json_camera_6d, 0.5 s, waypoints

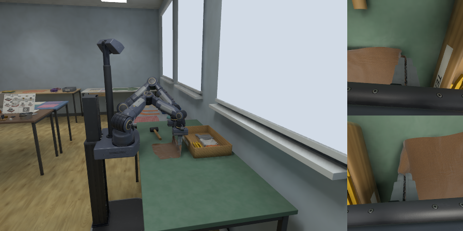R 46 213 1591, -4 97 24, -98 1 -20, 2. L 1 158 1806, -5 97 24, 98 0 21, 2. Base. Camera 688, 0 -97 -25
{"right": {"position": [0.046, 0.213, 1.591], "rotation": [0.194, 0.243, -0.950, -0.980, 0.007, -0.198], "gripper": 0.002}, "left": {"position": [0.001, 0.158, 1.806], "rotation": [-0.203, -0.245, 0.948, 0.978, -0.002, 0.209], "gripper": 0.002}, "base": [0.000, 0.000, 0.000]}

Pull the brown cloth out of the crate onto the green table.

{"right": {"position": [0.063, 0.230, 1.599], "rotation": [0.193, 0.244, -0.950, -0.980, 0.014, -0.196], "gripper": 0.000}, "left": {"position": [0.018, 0.176, 1.815], "rotation": [-0.202, -0.252, 0.947, 0.979, -0.011, 0.205], "gripper": 0.002}, "base": [0.000, 0.000, 0.000]}
